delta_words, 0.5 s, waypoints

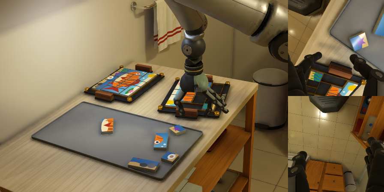R 605 575 1314, 0 100 0, -96 0 29, 126, tips 0 -75 145, 23 74 147, 0 74 147, -23 74 147. L 129 717 1292, 1 100 -1, -100 1 0, 61, tips 0 40 145, 23 -102 130, 0 -39 147, -23 -103 129. Base. Camera 1632, -3 45 89, 100 6 0

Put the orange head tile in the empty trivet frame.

R right 0 L left 118 down 10 near 80 cw 6 tipright 1 close 1t500500500i500499499m500501500r500499500 B500500500
